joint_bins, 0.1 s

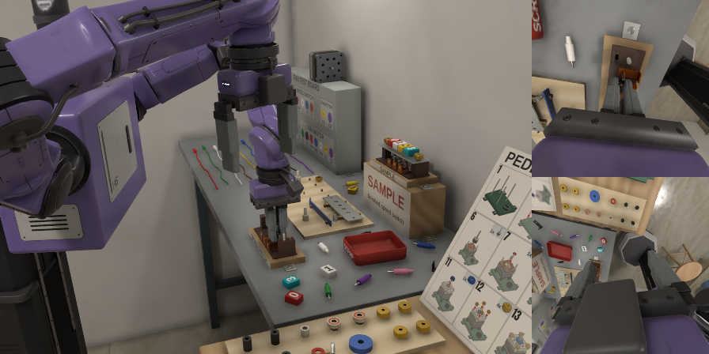R joints 155 54 53 110 87 121 -126, 410 -246 313, 1 0 -100, -76 -65 0, 94. L joints 115 22 58 110 85 74 -15, 421 42 41, 0 0 -100, -95 -30 0, 10. Torso joints 698. Base. Camera 441 -968 545, -3 94 -35, 100 1 -6

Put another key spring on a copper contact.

128 128 128 128 128 128 128 255 128 128 128 128 128 128 128 69 128 128 128 128
